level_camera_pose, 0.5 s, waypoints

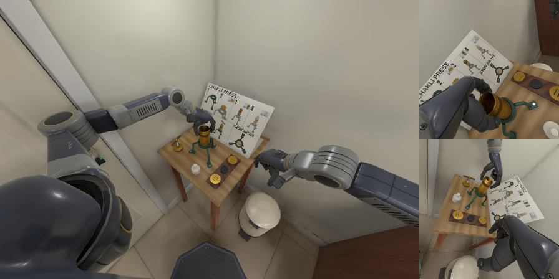R 190 449 253, 0 100 1, -38 -1 93, 42, tips 14 7 125, 15 86 126, 6 43 74, -10 41 66, -22 39 59. L -27 468 493, -1 100 0, -90 -1 -43, 56, tips 16 -11 124, 24 -82 126, 6 -82 126, -10 -41 66, -22 -40 59. Base. Camera 651, 0 73 68, 100 0 0
R548612313500600501462499593042t500500500i500500500m500500500r500500500l500500500 L493617373499600500410499457056t500500500i500500500m500500500r500500500l500500500 B500500500

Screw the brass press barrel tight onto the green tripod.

Rl500500499 L494617373500600500466500406056l500500499
